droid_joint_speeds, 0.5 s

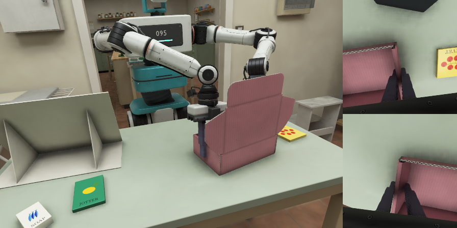R joints 94 -7 -122 59 -79 64 -123, 549 18 843, 15 -8 -99, -12 99 -10, 27. L joints 79 45 -96 92 -105 72 -123, 523 246 839, 14 1 -99, -12 99 0, 9. Torso joints 386. Base. Camera 1078 -257 1230, -89 26 -38, 31 95 -7

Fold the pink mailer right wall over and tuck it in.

[-0.01, -0.07, -0.03, -0.06, -0.02, 0.06, 0.03, 1.00, 0.00, 0.00, 0.00, 0.00, 0.00, 0.00, 0.00, 1.00, 0.000, 0.000, 0.000, 0.000]
